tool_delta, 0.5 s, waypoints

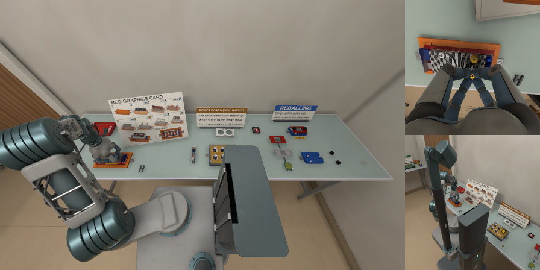R -505 684 367, 0 100 0, 76 0 -65, 9, tips 0 -14 157, 14 0 157, 0 14 157, -14 0 156. Base. Head -90 52. Camera 746, 0 79 62, 100 0 0

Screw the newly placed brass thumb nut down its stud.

R500500500500500481491t500501499i499500499m500499499r501500499 B500500500
